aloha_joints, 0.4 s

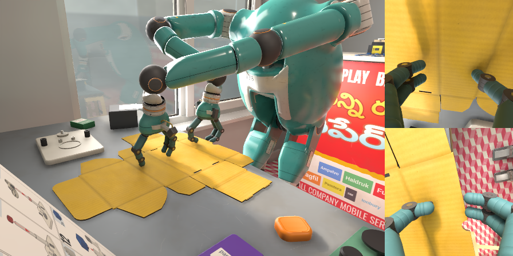R joints 100 37 -103 115 -116 70 118, 382 -62 1, 16 -8 -98, -97 19 -18, 41, tips 0 -29 129, 12 28 130, -12 30 131. L joints 97 6 -72 19 -85 75 31, 596 -43 23, -10 -21 -97, 100 1 -10, 69, tips 0 44 144, 12 -43 145, -12 -43 145. Torso joints 438. Base. Camera 982 539 344, -64 -70 -32, -74 68 0
[1.686, 0.106, -1.263, 0.338, -1.484, 1.317, 0.536, 0.55, 0.000, 0.044, 0.144, 0.012, -0.043, 0.145, -0.012, -0.043, 0.145, 1.747, 0.654, -1.805, 2.008, -2.022, 1.219, 2.064, 0.32, 0.000, -0.029, 0.129, 0.012, 0.028, 0.130, -0.012, 0.030, 0.131, 0.438, 0.000, 0.000, 0.000]

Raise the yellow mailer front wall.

[1.693, 0.061, -1.253, 0.236, -1.470, 1.334, 0.476, 0.62, 0.000, 0.052, 0.145, 0.012, -0.043, 0.145, -0.012, -0.043, 0.145, 1.751, 0.658, -1.800, 2.002, -2.014, 1.219, 2.054, 0.31, 0.000, -0.029, 0.129, 0.012, 0.028, 0.130, -0.012, 0.026, 0.130, 0.438, 0.000, 0.000, 0.000]
